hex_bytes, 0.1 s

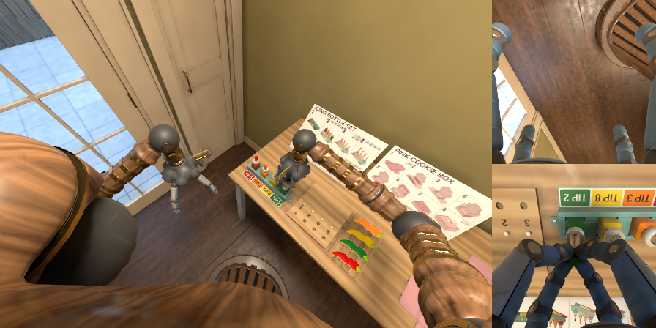R 209 768 425, 1 100 0, 3 0 100, 12, tips 0 -14 178, 15 1 178, 0 17 178, -16 0 178. L -229 666 342, 0 100 -1, 96 0 -29, 195, tips 0 110 179, 110 0 179, 0 -110 179, -110 0 179. Base. Camera 933, 0 83 56, 100 0 0

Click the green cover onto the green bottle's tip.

806800818800800800FFF800800800800800800800800800800800800800800800800800800000800800800800800800800800800800800800800800800
